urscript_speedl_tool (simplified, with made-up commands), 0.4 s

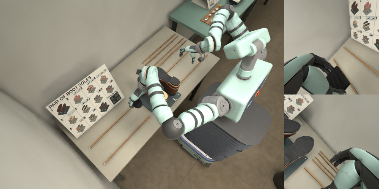R 263 837 696, 0 100 0, -75 0 66, 71, tips 12 -3 104, 18 81 105, 3 81 105. L -42 895 437, 0 100 0, 68 0 74, 46, tips 13 -11 104, 17 -69 105, 3 -70 105. Base. Camera 1158, 0 88 47, 100 1 0

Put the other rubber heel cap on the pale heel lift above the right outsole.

right: speedl(in_tool([-0.001, 0.001, 0.000, 0.00, 0.00, 0.00]), a=5)
right: rq_move(31)
right: set_thumb([0.000, 0.000, 0.000])
right: set_index([0.000, 0.000, 0.000])
right: set_middle([0.000, 0.000, 0.000])
left: speedl(in_tool([0.001, 0.001, 0.000, 0.00, 0.00, 0.00]), a=5)
left: rq_move(156)
left: set_thumb([0.000, 0.000, 0.000])
left: set_index([0.000, 0.000, 0.000])
left: set_middle([0.000, 0.000, 0.000])
set_base([-0.086, -0.253, -0.004])
